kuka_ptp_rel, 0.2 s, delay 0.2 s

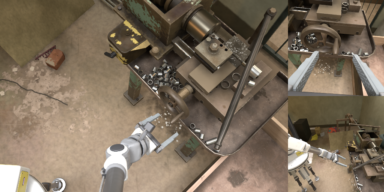R joints 8 60 45 119 8 -36 129, 506 336 991, 56 56 -60, 71 -71 0, 80. Torso joints 426. Camera 438 98 1895, -1 36 -93, 100 6 1

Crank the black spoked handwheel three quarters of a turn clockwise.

PTP_REL {A1 1.35, A2 -1.44, A3 0.75, A4 2.11, A5 -0.05, A6 -0.28, A7 0.31}
SET_torso({t1 1.1})
